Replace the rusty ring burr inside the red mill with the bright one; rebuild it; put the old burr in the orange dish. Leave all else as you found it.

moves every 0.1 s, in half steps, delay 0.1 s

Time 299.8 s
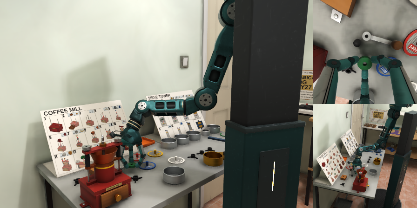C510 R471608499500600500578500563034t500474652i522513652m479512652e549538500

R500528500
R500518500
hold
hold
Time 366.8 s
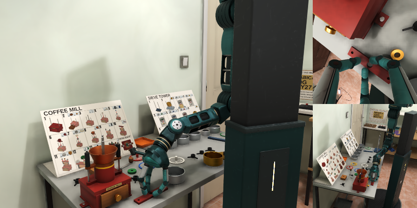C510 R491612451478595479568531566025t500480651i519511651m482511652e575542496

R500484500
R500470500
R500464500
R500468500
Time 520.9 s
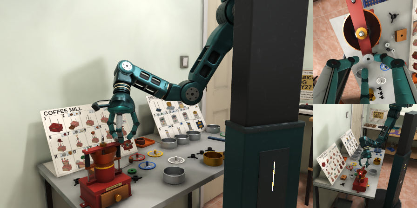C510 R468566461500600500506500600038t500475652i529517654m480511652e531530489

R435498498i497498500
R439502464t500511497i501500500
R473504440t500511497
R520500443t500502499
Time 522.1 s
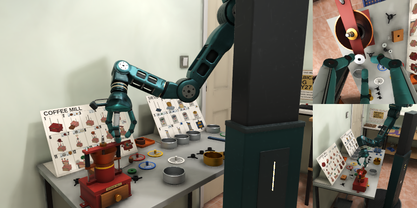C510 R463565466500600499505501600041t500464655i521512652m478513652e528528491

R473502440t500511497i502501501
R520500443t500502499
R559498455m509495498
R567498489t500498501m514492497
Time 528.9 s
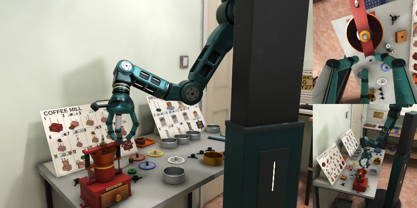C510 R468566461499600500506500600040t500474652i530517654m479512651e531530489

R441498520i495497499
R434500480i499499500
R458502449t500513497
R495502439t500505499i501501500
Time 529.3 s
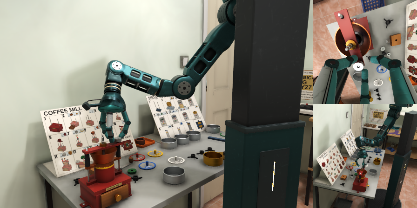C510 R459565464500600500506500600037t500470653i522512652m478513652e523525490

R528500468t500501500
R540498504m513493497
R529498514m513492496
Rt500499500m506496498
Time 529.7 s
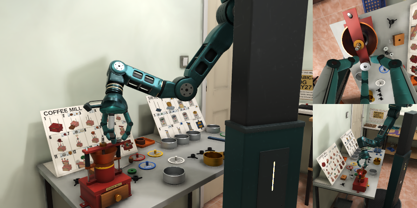C510 R462566461500600500506500600036t500475652i523513652m476514653e525526488

Rm501500500
R496500507m498501501
hold
hold
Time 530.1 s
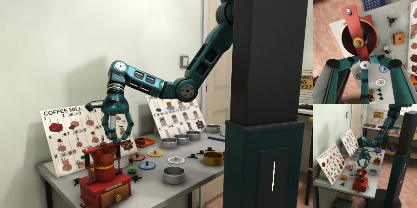C510 R462566461500600500506500600035t500474652i523513652m478512652e526527489

R503500497
hold
hold
hold
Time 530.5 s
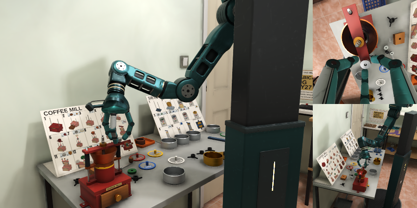C510 R463566461500600500506500600035t500474652i523513652m478513652e526527489

hold
hold
hold
hold
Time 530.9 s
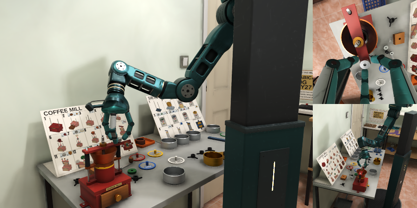C510 R463566461500600500506500600035t500474652i523513652m478513652e526527489

R501500501
hold
hold
hold
R500480500
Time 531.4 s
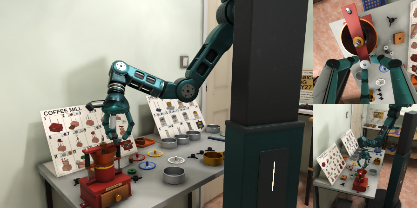C510 R463566461500600500506500600035t500474652i523513652m478513652e527527489

R499464501500502500500
R494460514500510500500
R489472529500520500500
R484486548500530500500
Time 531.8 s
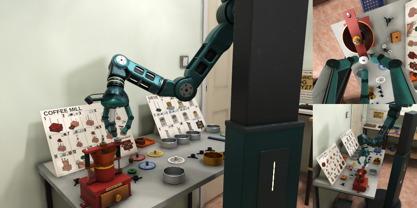C510 R462560462500600500509500600035t500474652i523513652m478513652e525526489

R481502556500536500500
R480528557500536500500
R482554553501536499500
R483578549501532499500
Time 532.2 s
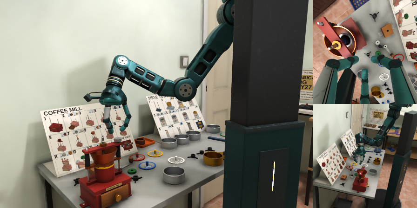C510 R458562474500600499535501594035t500474652i523513652m478513652e526527493

R483594546501530501500
R483604546501530501500
R485604545501530501500
R486596541500528503500
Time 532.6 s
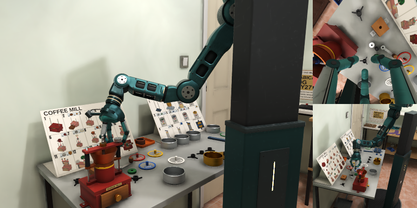C510 R455582484501600500555499584035t500474652i523513652m478513652e530530497

R486586538500524503500
R488564528501518501500
R492542518501512501500
R497520508
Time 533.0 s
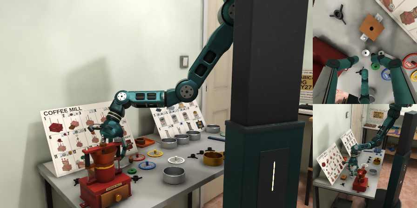C510 R452597491501600500567499574035t500474652i523513652m478513652e529529499

hold
hold
hold
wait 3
R500514500
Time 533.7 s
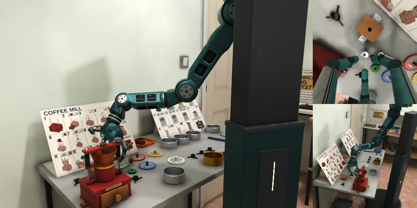C510 R452599492500600500568500573035t500474652i523513652m478513652e529529499

R500530500
R500544500
R499548499
R500544500
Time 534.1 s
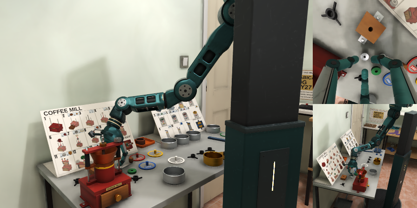C510 R452603491500600500568500573035t500474652i523513652m478513652e527528499

R500536500
R500526500
R500520500
R500510500
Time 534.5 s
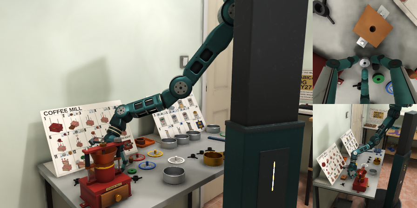C510 R452613491500600500568500573035t500474652i523513652m478513652e523525500

hold
hold
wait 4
Rt500505500i496498500m504497500
Rt500511500i491495500m509495500
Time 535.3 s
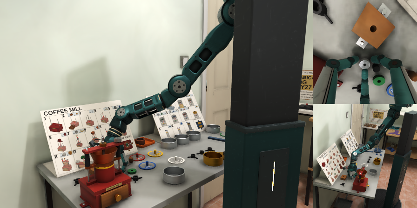C510 R452614491500600500568500573035t500474652i523513652m478513652e522524500

Rt500511500i490494500m509495500
Rt500503499i495497498m505497498
Rt500505496i492495495m509495495
Rt500509494i487493492m514492491
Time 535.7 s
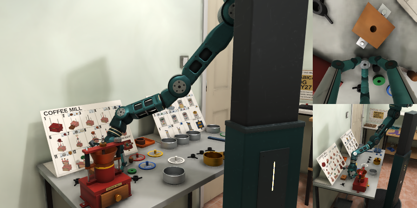C510 R452614491500600500568500573022t500481653i517510653m483510653e522524500

R500492500m513493493
R500476500i489494494
R500460500m511493494
R500450500
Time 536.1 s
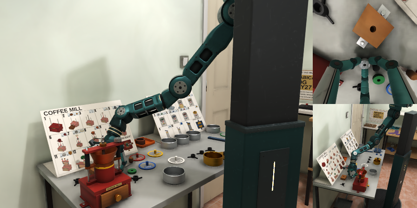C510 R452613491500600500568500573021t500481651i516509651m484509651e524526500

R499438493
R496426482500498500500
R494416467
R490410454499496499500
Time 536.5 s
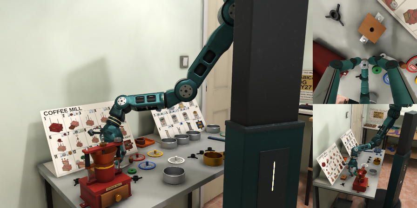C510 R452599490500600500568500573021t500481651i516509651m484509651e529529499

R489406447
R487402446500496500500
R489404447
R487404446500496500500
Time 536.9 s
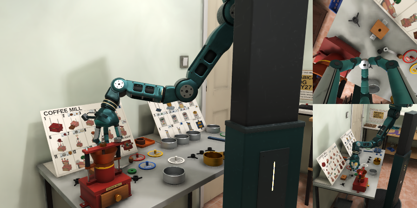C510 R450583481500600500566500575021t500481651i516509651m484509651e527528495

R487410443i490493495m511492494
R486418439i490493495m511492494
R486432439499498499500i490493495m511492494
R485444440500496500500i490493494m511492494
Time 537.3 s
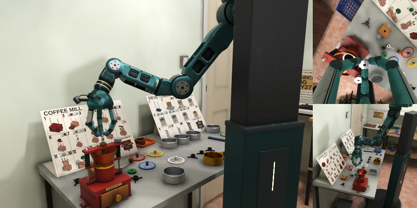C510 R447561468500600500565500576021t500481651i516509651m484509652e521524489

R486462436i490493494m510492494
R485482426500498500500i490493494m510492494
R484502425499498499500i490493495m510492494
R485520432500498500500i490493495m510492494
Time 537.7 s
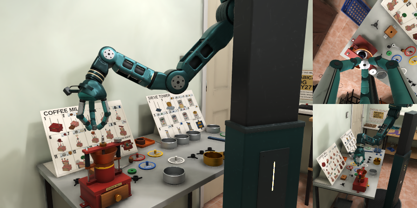C510 R444553454500600500563500577021t500481651i516509651m484509651e516518482

R489532447i490492495m510492494
R493534463i490492495m510492494
R495524480i490492495m510491494
Ri490492494m510491494
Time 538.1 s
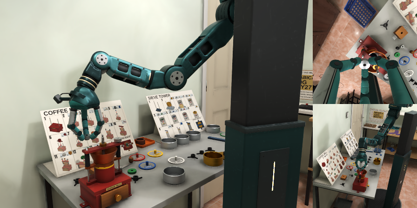C510 R441558443500600500563499578021t500481651i516509651m484509651e513514476

R500502500i490492494m510491494
Ri490492494m510491494
Ri490492495m510491494
Ri491492495m510491494
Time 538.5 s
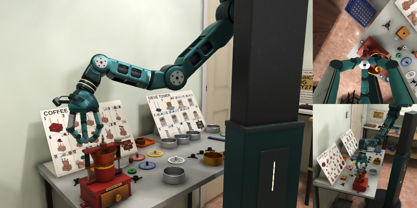C510 R441560442500600500563500578021t500481651i516509651m484509651e514514476

Ri491492495m510491494
Ri490492494m510491494
Ri490492494m510491494
Ri491492494m510491494
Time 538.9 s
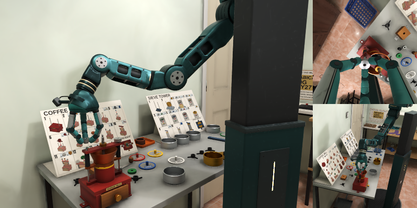C510 R441560442500600500563500578021t500481651i516509651m484509651e514514476

Ri491492495m510491494
R500504500i491492495m510491494
R501514501i491492495m510491494
R503520500i491491495m510490494
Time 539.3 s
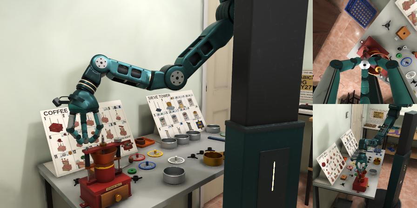C510 R441560442500600500563500578021t500481651i516509651m484509651e514514476

R503520500i491491495m510490494
R500514500i491491495m509490494
R500512500i491491495m509490494
R500510500i491491495m509490494
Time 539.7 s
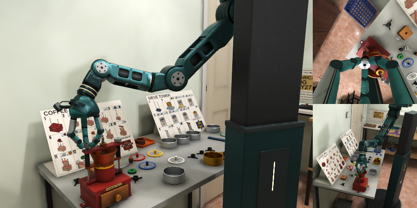C510 R441564442500600500563500578021t500481651i516509651m484509651e514515476

Rt500510496i491491495m509490494
Ri491491495m509490494
Ri491491495m509490494
Ri491491495m509490495
Ri491491495m509490495
Ri491491495m509490495
Ri491491495m509490494
Ri491491495m509490494
Ri491491495m509490494
Ri491491494m509490494
Rt500505498i496495498m505495498
R501500501500498500500t500501500i499500500m501500500
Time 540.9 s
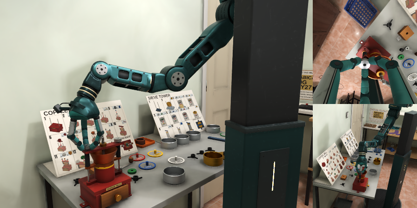C510 R441566442500600500563500578021t500481652i516509652m484509652e514515476

R508500509t500499500i501500500m499500500
R519500523t500498500i501501500m499501500
R508502531t500499499i502501500m498501500
R478504532t500502498i503502500m497502500
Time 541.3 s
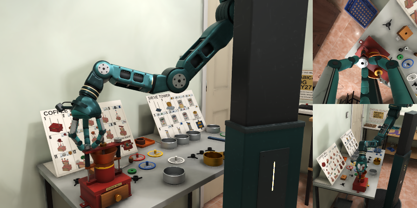C510 R442565444499600500562501579028t500472654i517510652m483510652e516517477

R457504510501502499500t500505497i504502500m496502500
R458502471t500505497
R483500442t500501499
R518498428
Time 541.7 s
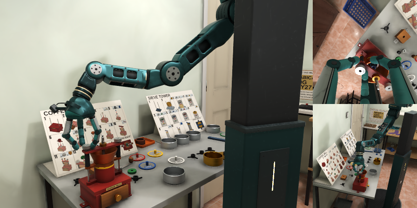C510 R437566445501600501562499578036t500476651i520512652m473516654e510511477

R545500455t500499501m511494496
R564502500m505497498
R560504543t500499501m501499500
R535504566i489493497
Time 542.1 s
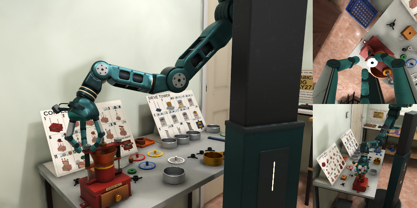C510 R441565437498600501562500578040t500476652i531518654m479512651e516516474

R486496560
R441500537t500502499i498499499m499501500
R419504510t500509497
R438506476t500512497i501501501
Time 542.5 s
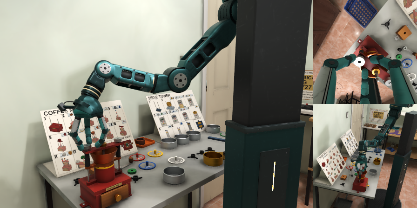C510 R443565445499600500561501579038t500466654i521512652m479512652e515517479

R482500449t500503499
R523494434t500499500m509495498
R549498453t500498501m514492497
R564504498m507496499
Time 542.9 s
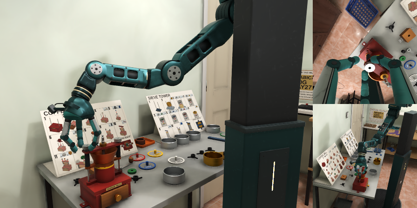C510 R438565439500600500562500578037t500476652i522513652m473516653e510510474

R556506538i495497498m501499500
R528504564i489493496
R481496559
R444500537t500502499i498499499m499501500
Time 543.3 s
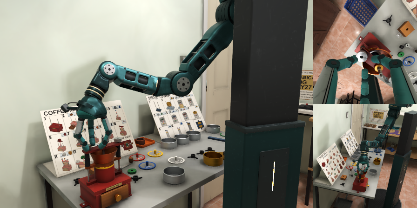C510 R447565444500600499562501579038t500469654i523513652m479512652e519520478

R423504512i501500501
R440506474t500511497
R480500447t500503499
R523494434t500500501
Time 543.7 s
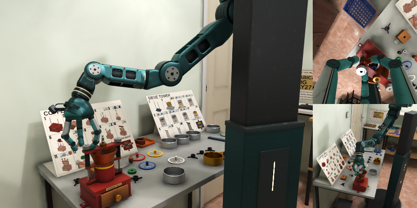C510 R436566444502600500562499578043t500475652i523513652m467519654e510510477

R551500455t500498500m513493497
R564504498
R554506537t500499500m502499500
R527504563i489494497m499500500
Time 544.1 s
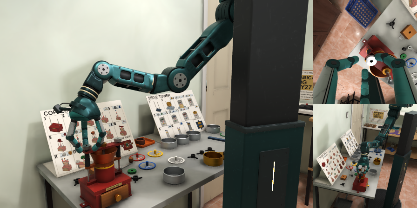C510 R442565437499600501562500578042t500474652i532518655m478512652e516516475

R481496559i493496498
R444500537i498499499
R425504511t500509497
R441504473t500511497i501501500
